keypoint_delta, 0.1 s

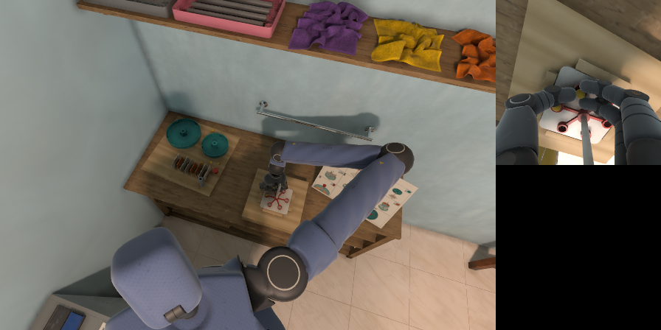R 136 1298 560, 2 100 1, 100 -2 7, 3, tips 0 -14 158, 15 11 160, -15 12 160. Base. Camera 1371, 0 88 48, 100 0 0

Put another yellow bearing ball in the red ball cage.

R500500500496500500505500501t500499499i500502500m500503500 B500500500
